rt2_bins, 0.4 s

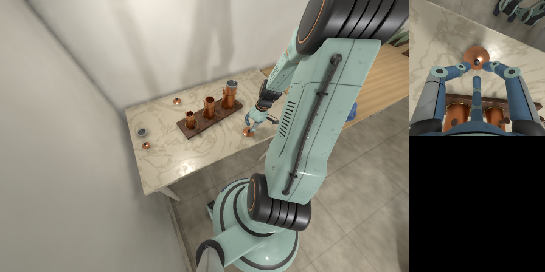R 317 -248 73, -1 1 -100, 16 99 0, 26, tips 0 -22 146, 18 10 147, -18 10 147. Base. Camera 30 181 701, 47 -22 -86, -42 -91 0

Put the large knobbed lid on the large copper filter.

0 128 128 123 128 128 128 208 128 128 128 128 128 128 128 128 128 128 128 128
